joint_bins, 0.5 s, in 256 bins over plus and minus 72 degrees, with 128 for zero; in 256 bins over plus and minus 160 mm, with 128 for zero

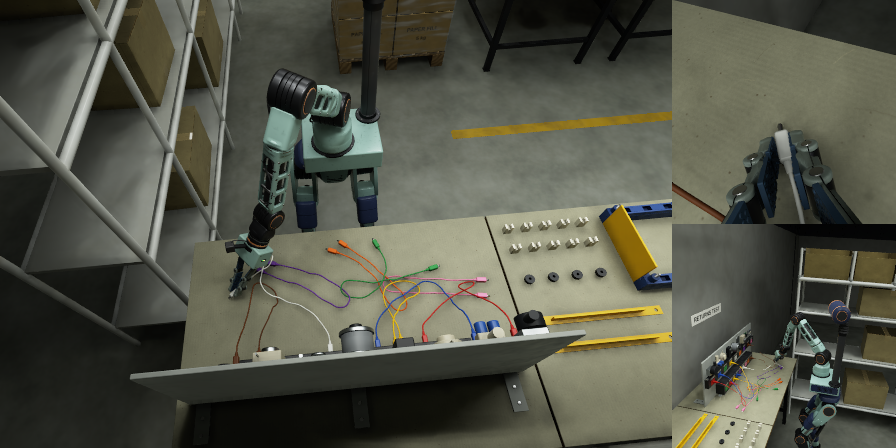R joints 21 39 -11 122 22 -19 -1, 486 -341 27, 41 -49 -77, -77 -64 0, 13. Torso joints 376. Base. Camera 993 -42 1164, -53 2 -85, 9 100 -3

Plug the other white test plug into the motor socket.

125 121 124 129 129 134 125 0 128 128 128 128
